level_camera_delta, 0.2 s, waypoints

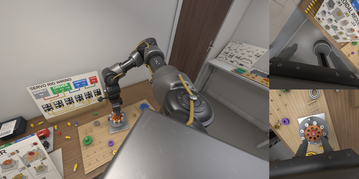R -122 605 446, 0 100 0, -30 0 95, 44. L -588 308 -159, 0 100 0, 50 0 87, 110. Base. Head -60 42. Camera 753, 0 67 74, 100 0 0

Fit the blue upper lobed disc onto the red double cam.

R537496525500511500518 L501500501 B500500500
